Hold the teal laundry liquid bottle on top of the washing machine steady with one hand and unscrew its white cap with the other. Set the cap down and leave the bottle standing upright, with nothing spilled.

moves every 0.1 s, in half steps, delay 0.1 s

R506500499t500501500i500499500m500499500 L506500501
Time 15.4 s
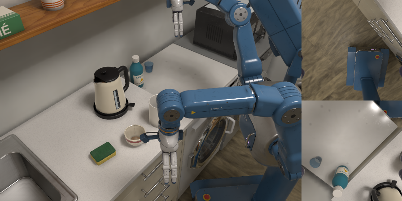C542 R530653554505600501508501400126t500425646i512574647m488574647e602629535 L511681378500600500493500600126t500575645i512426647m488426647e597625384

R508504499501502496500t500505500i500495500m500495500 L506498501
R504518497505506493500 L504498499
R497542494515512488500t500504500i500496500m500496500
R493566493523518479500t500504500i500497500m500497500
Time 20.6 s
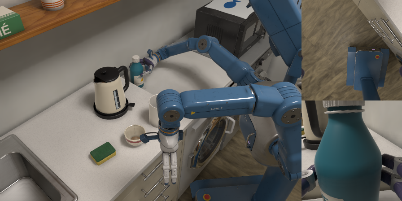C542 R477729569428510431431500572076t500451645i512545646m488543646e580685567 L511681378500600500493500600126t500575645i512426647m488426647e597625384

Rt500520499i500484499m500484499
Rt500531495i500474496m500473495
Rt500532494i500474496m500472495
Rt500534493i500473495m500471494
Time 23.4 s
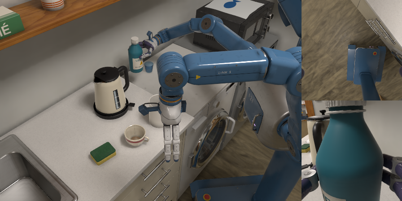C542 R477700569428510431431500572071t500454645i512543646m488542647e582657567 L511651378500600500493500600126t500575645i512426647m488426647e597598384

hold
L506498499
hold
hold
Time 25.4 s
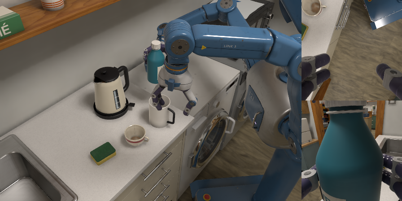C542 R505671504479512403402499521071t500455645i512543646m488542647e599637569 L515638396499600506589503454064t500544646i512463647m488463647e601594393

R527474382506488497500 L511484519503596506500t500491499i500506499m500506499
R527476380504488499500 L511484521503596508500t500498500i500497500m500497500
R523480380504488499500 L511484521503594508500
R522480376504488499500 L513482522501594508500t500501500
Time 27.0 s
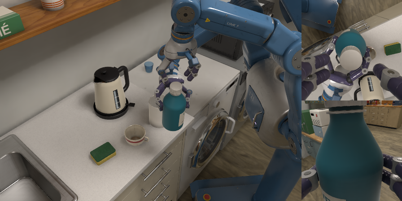C542 R518659419503523403400500497071t500455645i512543646m488542647e589598477 L519625414499599512406503467058t500538645i512463646m488463646e601595402

hold
hold
L506500501500502500500
hold
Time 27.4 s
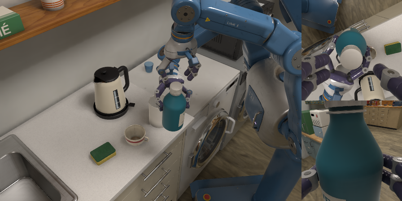C542 R518659419503523403400500497071t500455645i512543646m488542647e589598477 L519625414499599512406503467058t500538645i512463646m488463646e601595402

R506496497
R508496497
hold
hold
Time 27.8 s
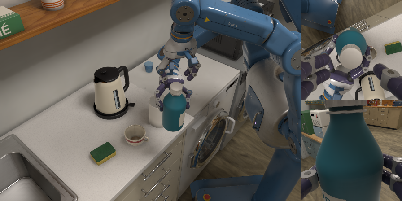C542 R518659419503523403400500497071t500455645i512543646m488542647e589598476 L518625414499599512405503468058t500538645i512463646m488463646e600595402

hold
L508514501t500495500i500505500m500505500
L508528503
L507538505500500500500t500495500i500505500m500505500
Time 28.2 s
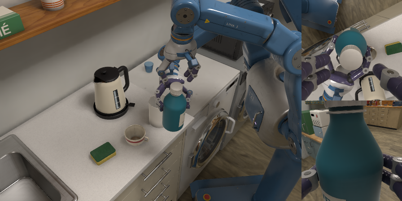C542 R518659419503523403400500497071t500455645i512543646m488542647e589598476 L519627414499599512405503468054t500536646i512465646m488465646e601595402

L505542507t500495500i500505500m500505500
L505538505502500498500t500495500i500505500m500505500
L506524503t500495500i500505500m500505500
L506510501500500500500t500495500i500505500m500505500
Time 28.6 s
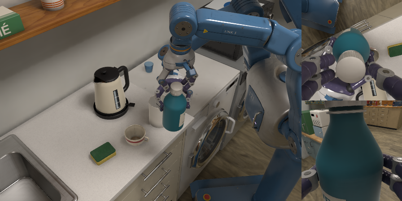C542 R518659419503523403400500497071t500455645i512543646m488542647e589598476 L519635415500599513406504467043t500530646i512470647m488470647e603594404

Lt500495500i500505500m500505500
Lt500495500i500505500m500505500
Lt500499500i500505500m500505500
Lt500495498i500503499m500504499
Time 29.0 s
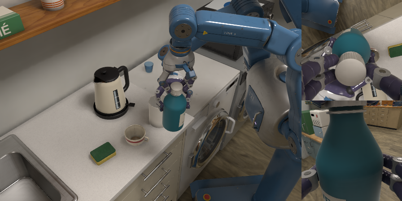C542 R518659419503523403400500497071t500455645i512543646m488542647e589598476 L519636415500599513406504467034t500526646i512475647m488475647e604594404

Lt500483494i500512496m500512496
Lt500471488i500520493m500520493
Lt500469486i500522492m500523492
Li500523492m500523491
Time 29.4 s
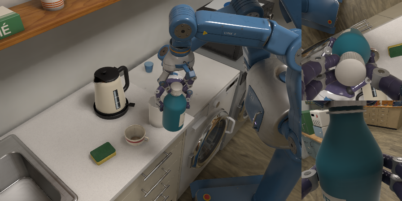C542 R518659419503523403400500497071t500455645i512543646m488542647e589598476 L518636415500599513406504467030t500524645i512477646m488476646e604594404

Lm500524491
hold
hold
hold
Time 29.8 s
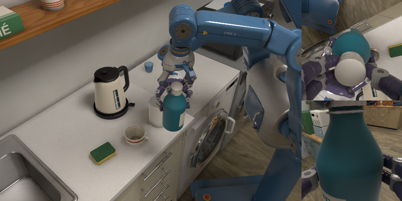C542 R518659419503523403400500497071t500455645i512543646m488542647e589598476 L518636415500599513406504468030t500523645i512477646m488476646e603594404

hold
L510496501
hold
hold
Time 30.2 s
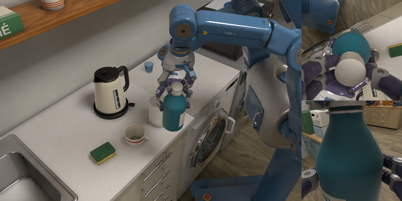C542 R518658419503523403400499497071t500454645i512542646m488542647e589598476 L519636415500599513406504468030t500524645i512477646m488476646e604594404

hold
L508498501500488498500
L508498501500474498500
L508496501499464496500
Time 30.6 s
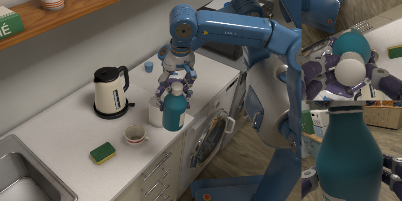C542 R519659419503523403400499497071t500454645i512542646m488542647e589598476 L519636415500599513408505462030t500524645i512477646m488476646e604594404

L508496501501454494500
L508498499501442492500
L508498499501430492500
L508496499501416490500
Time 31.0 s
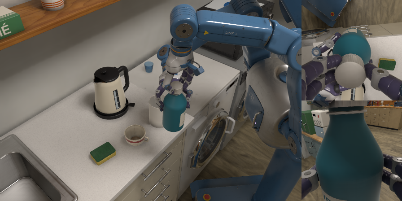C542 R518658419504523403400500496071t500455645i512543646m488542647e589599477 L519636415500599513428509432029t500523645i512479646m488475647e604594404

L508496501500404488500
L508496501500394486500i500519493m500526490
L506496501500386486500
L506496499500384486500
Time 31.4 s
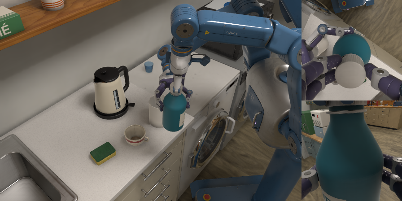C542 R518658419503523403400500497071t500455645i512543646m488542647e589599476 L520635415500599513493513401029t500523645i512479646m488475647e605594404

L508496499500384486500
L508496501500384486500
L508496501500382484500
L508494501502380484500
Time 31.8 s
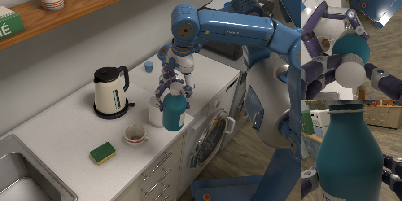C542 R518659419503523403400500497071t500455645i512543646m488542647e589598476 L520635415499599513572509431029t500523645i512479646m488475647e605594405

L508494501502382484500
L508494501500382484500
L508494501500384484500
L508492501500384484500
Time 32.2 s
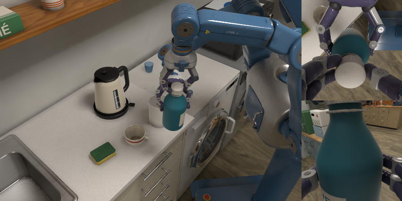C542 R519658419503523403400500497071t500454645i512542646m488542647e589598476 L520635415499599513599499512029t500523645i512479646m488475647e605594405

L508492501500382484500
L508492501500382484500
L508492501502382484500
L508492501502384486500
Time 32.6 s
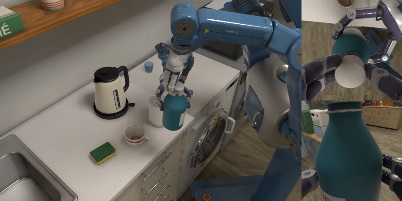C542 R519658419503523403400499497071t500454645i512542647m488542647e590598476 L519635416500599512554490584029t500523645i512479646m488475647e604594405

L508492501500382486500
L508492501500382484500
L508492501502386486500
L508492499502404488500
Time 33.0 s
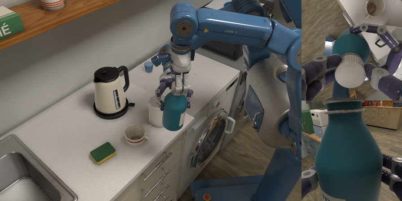C542 R519658419503523403400498497071t500454645i512542646m488542647e590598476 L519634416500599512470488595029t500523645i512479646m488475647e604594405

L510492499501424490500
L510494501499458494500
hold
L508500501500498500500
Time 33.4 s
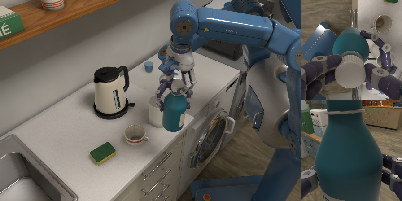C542 R519659419503523403400499497071t500454645i512542646m488542647e589598476 L519633415499599512430491571029t500523645i512479646m488475647e604594404

hold
hold
L510490499
L510478499
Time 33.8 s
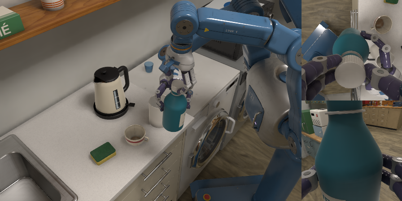C542 R519659419503523403400499497071t500454645i512542646m488542647e589598476 L519633415499599512430491570029t500523645i512479646m488475647e604594404

L507460495
R504496499 L501450494
R505496505 L475466493500508500500t500477491i500515494m500523491
R502498514 L451492492500514500500t500476490i500516494m500524491
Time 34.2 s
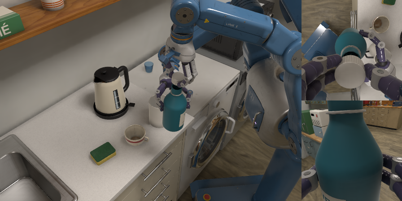C542 R519659419502523403400499497071t500454645i512542646m488542647e589598476 L518624414499599512430490571029t500523645i512479646m488475647e600595402

R498500531 L441526494500520500500t500473489i500518493m500526490
R494502547500502500500 L445554497498528502500t500472487i500519492m500527489
R495502567498504500500 L458568501499536504500
R497502583498504500500 L472568502497538506500t500476490i500515494m500524491
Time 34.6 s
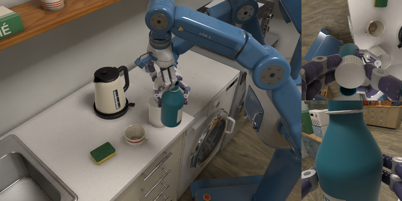C542 R517660427501523403400500498071t500454645i512542646m488542647e587597484 L503631413501599512443491582029t500523645i512479646m488475646e584604399

R493504598498504500500 L478568503497540506500t500477491i500514495m500523492
R488506606498506500500 L480568503499540504500t500474489i500517494m500525490
R485510613496506501500 L480570501499542504500t500477491i500515495m500523492
R485510613496506501500 L482570498497542504500t500474489i500517494m500525490
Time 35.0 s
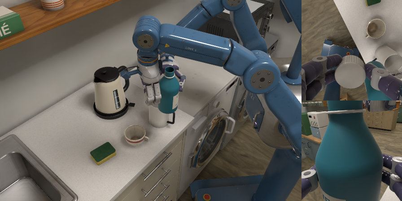C542 R514661448498520402400500502071t500454645i512542646m488542647e584598511 L496644413501599510470491595029t500523645i512479646m488475646e578608399

R487510615498508500500 L486568500497542506500t500477491i500515495m500523491
R490510612498510500500 L492562501499542506500t500474489i500517494m500525490
R493512614498510500500 L494560501499544504500t500472487i500519493m500527489
R491514616498510498500 L492562499499544504500
